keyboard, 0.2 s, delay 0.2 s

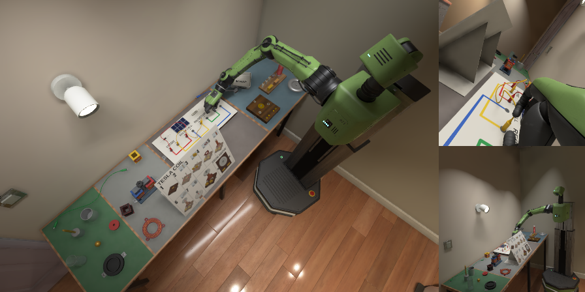R -41 1140 782, -20 95 -24, -65 -32 -69, 13, tips 18 27 107, 17 67 108, 7 43 74, -10 40 66. Base. Camera 1238, 1 90 44, 100 -1 0

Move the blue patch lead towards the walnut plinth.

> x1 B -12 1 -6.4
